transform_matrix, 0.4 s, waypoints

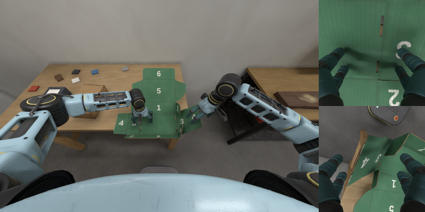R 390 -206 1005, -1 17 -98, -42 89 16, 97, tips 18 -57 131, 19 56 132, -19 57 131, -19 -57 131. L 436 104 875, -1 -1 -100, -3 100 -1, 89, tips 18 51 131, 19 -54 131, -19 -53 131, -19 53 131. Base. Head 0 56. Camera 126 -2 1492, 56 0 -83, 0 -100 0
right matrix: -0.907 -0.421 -0.011 0.390 -0.417 0.892 0.172 -0.206 -0.063 0.161 -0.985 1.005; gripper: 0.097; thumb: 0.018 -0.057 0.131; index: 0.019 0.056 0.132; middle: -0.019 0.057 0.131; ring: -0.019 -0.057 0.131
left matrix: -1.000 -0.029 -0.009 0.436 -0.029 1.000 -0.007 0.104 0.009 -0.007 -1.000 0.875; gripper: 0.089; thumb: 0.018 0.051 0.131; index: 0.019 -0.054 0.131; middle: -0.019 -0.053 0.131; ring: -0.019 0.053 0.131
base: 0.000 0.000 0.000
head: -0.001 0.978

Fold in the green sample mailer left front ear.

right matrix: -0.297 -0.955 -0.001 0.418 -0.954 0.296 0.043 -0.092 -0.041 0.014 -0.999 0.983; gripper: 0.099; thumb: 0.018 -0.058 0.131; index: 0.019 0.058 0.131; middle: -0.019 0.058 0.131; ring: -0.019 -0.058 0.131
left matrix: -0.821 -0.570 -0.036 0.411 -0.562 0.818 -0.119 0.127 0.097 -0.078 -0.992 0.931; gripper: 0.061; thumb: 0.018 0.039 0.131; index: 0.019 -0.038 0.131; middle: -0.019 -0.037 0.131; ring: -0.019 0.038 0.131
head: -0.003 0.976
